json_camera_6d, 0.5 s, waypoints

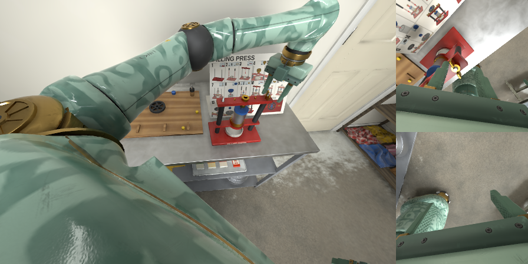R 526 484 436, 0 58 81, 77 52 -37, 110. L 273 -137 482, 0 58 81, 65 62 -45, 52. Base. Head 40 55. Camera 1357, 0 -58 -82
{"right": {"position": [0.526, 0.484, 0.436], "rotation": [0.640, -0.624, 0.448, 0.769, 0.523, -0.369], "gripper": 0.110}, "left": {"position": [0.273, -0.137, 0.482], "rotation": [0.760, -0.530, 0.377, 0.650, 0.615, -0.446], "gripper": 0.052}, "base": [0.000, 0.000, 0.000], "head": [0.695, 0.954]}

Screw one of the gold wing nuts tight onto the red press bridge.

{"right": {"position": [0.526, 0.484, 0.436], "rotation": [0.640, -0.625, 0.448, 0.769, 0.523, -0.369], "gripper": 0.110}, "left": {"position": [0.265, -0.145, 0.488], "rotation": [0.979, -0.171, 0.110, 0.203, 0.795, -0.572], "gripper": 0.052}, "base": [0.000, 0.000, 0.000], "head": [0.695, 0.954]}
